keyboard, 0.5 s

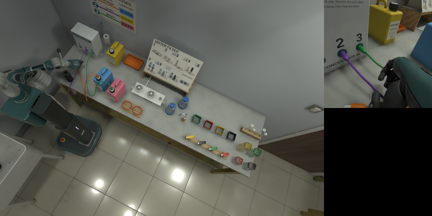R -560 1540 941, 1 88 48, 99 -6 9, 13, tips 17 27 107, 18 67 108, 7 44 74, -10 40 66, -21 39 60. Base. Camera 2400, 12 94 33, 99 -12 0

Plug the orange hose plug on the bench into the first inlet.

> a32 f38 w19 e3
